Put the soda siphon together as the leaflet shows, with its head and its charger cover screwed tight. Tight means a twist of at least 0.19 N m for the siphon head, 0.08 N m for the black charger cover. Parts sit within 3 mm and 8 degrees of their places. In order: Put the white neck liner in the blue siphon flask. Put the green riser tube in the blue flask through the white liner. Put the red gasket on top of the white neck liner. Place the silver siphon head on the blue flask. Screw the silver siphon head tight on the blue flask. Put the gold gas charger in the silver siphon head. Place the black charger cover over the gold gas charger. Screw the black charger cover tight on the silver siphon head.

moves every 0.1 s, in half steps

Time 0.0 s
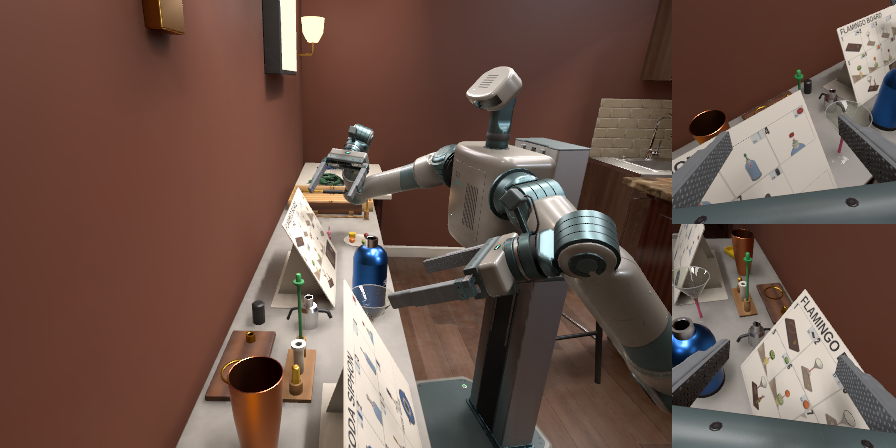C520 R497586554461558428411497546128e525609659 L534582402429549551556496582128e639610381

R502498502 L502498502
R502496502 L502494502
R502488502e500492500 L502488502e500488500
R502478502e500480500 L502476502e500478500
R502466502e502468500 L504464503e500466500
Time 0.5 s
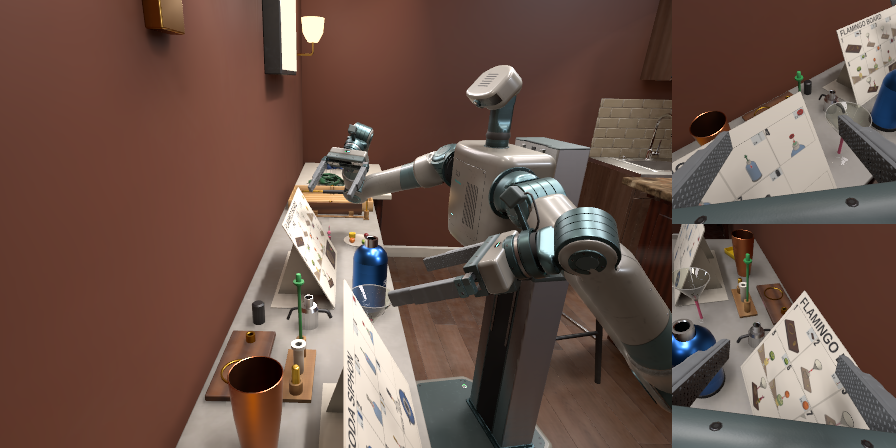C520 R497584554461558428411497546128e525608659 L533580402429549551556495582128e639608380

R504456503e500458500 L504454503e500454500
R504444503e498448498 L504442503e498444498
R504432503e494438497 L502432502e497436495
R502432502e494438497 L502432502e497436495
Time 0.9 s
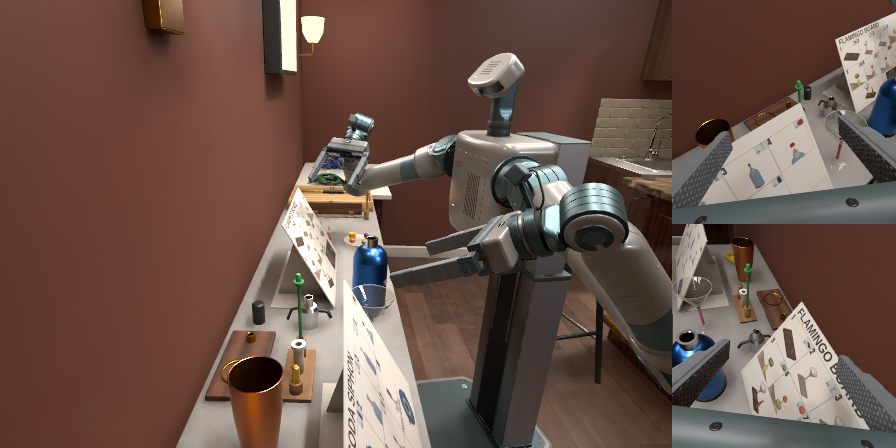C520 R497575554461558428411497546128e525599659 L534571402429549551556496582128e639599380

R502438502e498442500 L502438502e498440498
R502442502e498444500 L502440502e498442498
R502444502e500448500 L502444502e500446500
R502444502e500448500 L502444502e500444500
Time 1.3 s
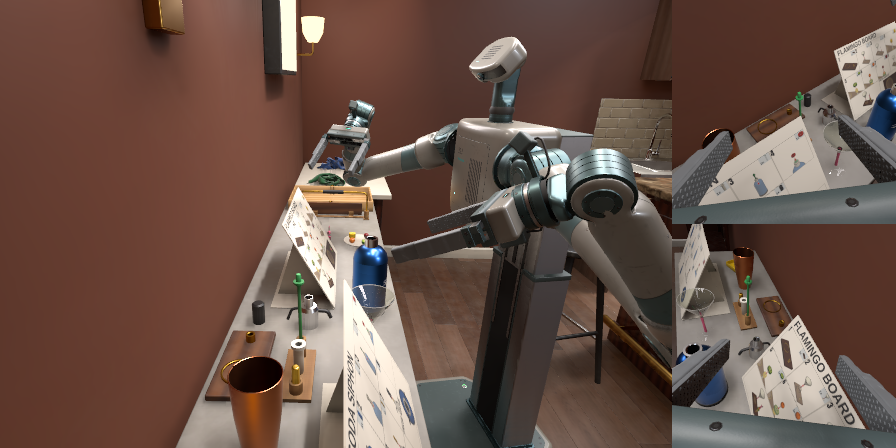C520 R497565554461558428411497546128e524589659 L534561402429549551556496582128e639589380

R502444502e500448498 L502444502e500444500
R502442502e500446500 L504442503e500444500
R502442502e500446500 L504442503e500442498
R502446502e500448500 L502444502e500444500
